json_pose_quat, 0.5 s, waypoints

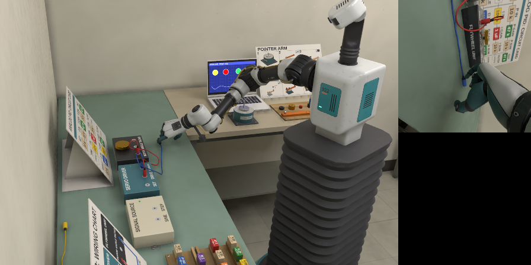R 342 -626 19, -13 -63 -76, 98 -19 0, 45, tips 15 5 122, 15 86 121, 6 44 74, -10 40 66, -21 40 59. Base. Camera 1376 798 977, -58 -67 -46, -77 64 4
{"arm": {"position": [0.342, -0.626, 0.019], "rotation": [0.218, 0.726, 0.596, -0.265], "gripper": 0.045, "thumb": [0.015, 0.005, 0.122], "index": [0.015, 0.086, 0.121], "middle": [0.006, 0.044, 0.074], "ring": [-0.010, 0.040, 0.066], "little": [-0.021, 0.040, 0.059]}, "base": [0.000, 0.000, 0.000]}

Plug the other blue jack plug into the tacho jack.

{"arm": {"position": [0.348, -0.634, 0.033], "rotation": [0.225, 0.732, 0.574, -0.289], "gripper": 0.017, "thumb": [0.017, 0.024, 0.106], "index": [0.017, 0.070, 0.108], "little": [-0.022, 0.040, 0.059]}}
